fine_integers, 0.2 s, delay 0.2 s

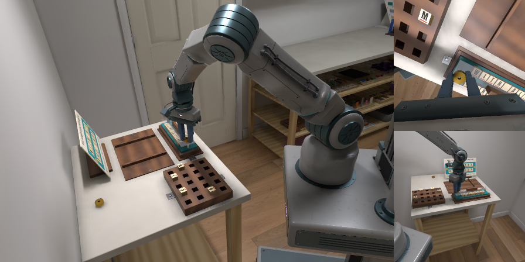R 512 -119 72, 1 0 -100, 94 -35 1, 24. Base. Camera 243 714 615, 23 -83 -51, -97 -22 -8
51234,-11850,7188,25821,17876,115,2422,0,0,0

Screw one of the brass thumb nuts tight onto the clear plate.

51276,-11973,6974,30990,4918,94,20,-3,5,-2
